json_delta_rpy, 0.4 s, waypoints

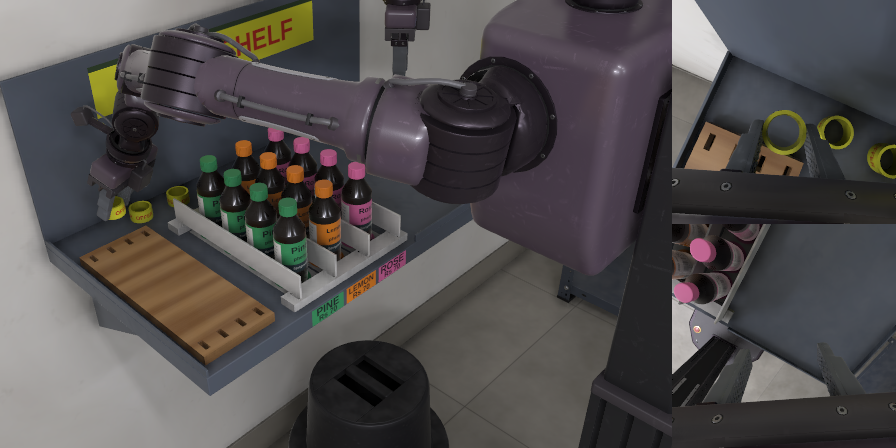R 454 -135 247, 0 0 -100, 61 -79 0, 64. L 719 286 66, 41 13 -91, 32 -95 1, 39. Base. Camera -314 784 743, 59 -58 -56, -71 -70 -2

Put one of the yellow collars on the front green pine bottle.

{"right": {"position": {"x": -0.5, "y": -0.1, "z": 0.2}, "rotation": {"roll": 0.1, "pitch": 0.0, "yaw": 0.0}}, "left": {"position": {"x": -87.4, "y": -38.5, "z": 98.0}, "rotation": {"roll": -1.8, "pitch": 4.7, "yaw": 26.5}, "grip": 0.30}, "base": {"forward": 0.1, "left": -0.2, "turn_left": 0.0}}
